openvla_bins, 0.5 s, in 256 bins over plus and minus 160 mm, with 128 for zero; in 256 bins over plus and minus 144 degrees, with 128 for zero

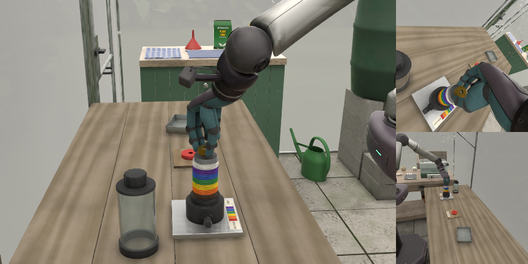R 11 30 883, 0 94 34, -53 -29 80, 23, tips 16 26 124, 21 63 125, 4 64 125, -12 59 121, -28 61 109. Base. Camera 499, 0 -94 -35

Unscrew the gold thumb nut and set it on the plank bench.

130 129 127 127 89 113 19 128 128 128 128 128 128 128 128 128 128 128 128 128 128 128 128 128 128
